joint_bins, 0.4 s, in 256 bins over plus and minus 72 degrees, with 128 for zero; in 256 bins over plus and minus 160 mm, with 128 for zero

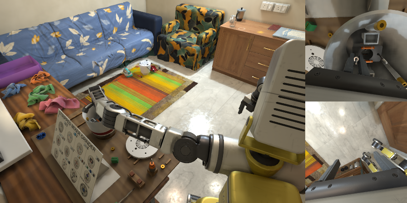R joints 93 26 -82 105 -85 98 -56, 399 -60 249, 1 0 -100, -71 -70 0, 102. L joints -39 99 11 45 -65 76 -86, 287 724 152, 0 0 -100, 67 74 0, 14. Torso joints 403. Base. Camera -319 218 927, 71 23 -67, 28 -96 -3

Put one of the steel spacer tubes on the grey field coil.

128 128 128 128 128 128 128 236 126 129 129 128 130 127 128 66 128 128 128 128
